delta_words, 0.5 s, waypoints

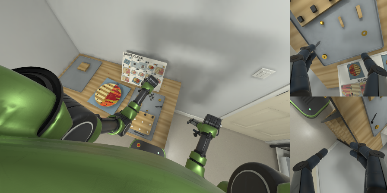R 357 851 181, -25 91 35, -52 -43 74, 56, tips 0 -37 145, 12 36 147, -12 36 147. L 18 854 466, 8 99 -10, -62 12 78, 117, tips 0 68 146, 12 -66 147, -12 -66 147. Base. Camera 1828, 0 89 46, 100 0 0

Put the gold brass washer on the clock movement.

R right 0 open 1t500500500i500500500 L left 92 down 61 away 45 tipaway 5 ccw 1 tipleft 4 close 38t500480499i500521499m500521499 B500500500
